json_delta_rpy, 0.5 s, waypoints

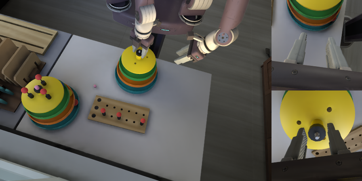R 307 -39 219, -1 0 -100, 49 87 -1, 43. L 317 147 245, -8 -53 -84, -99 14 0, 40. Base. Camera 837 -24 887, -44 0 -90, -16 98 8

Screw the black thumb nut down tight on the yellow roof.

{"right": {"position": {"x": 0.2, "y": -0.2, "z": 0.1}, "rotation": {"roll": 0.6, "pitch": -0.1, "yaw": 63.4}}, "left": {"position": {"x": 0.1, "y": 0.2, "z": -0.1}, "rotation": {"roll": 0.1, "pitch": 0.0, "yaw": 0.1}}, "base": {"forward": 0.6, "left": -0.6, "turn_left": 0.0}}
